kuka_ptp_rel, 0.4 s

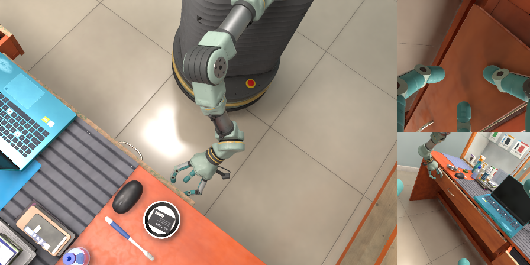R joints 49 34 -6 108 -92 96 -146, 451 -125 401, 2 99 -12, 100 -2 -2, 142, tips 0 -82 147, 71 41 147, -71 41 147. L joints 108 46 132 95 111 70 -87, 340 722 46, 62 34 -70, -27 94 22, 51, tips 0 34 147, 29 -17 147, -29 -17 147. Torso joints 195. Camera 437 941 1321, -13 -29 -95, -99 14 9

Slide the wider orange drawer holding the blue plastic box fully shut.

R: PTP_REL {A1 -0.10, A2 0.09, A3 0.16, A4 0.12, A5 0.09, A6 0.01, A7 0.02}
L: PTP_REL {A1 6.03, A2 -1.06, A3 -5.93, A4 13.63, A5 -2.66, A6 9.19, A7 -11.09}
L: GRIP(69.1)
L: SET_thumb({thumb_x 0.0, thumb_y 2.3, thumb_z -1.9})
L: SET_index({index_x 7.7, index_y -4.2, index_z -0.1})
L: SET_middle({middle_x -8.1, middle_y -4.7, middle_z 0.0})
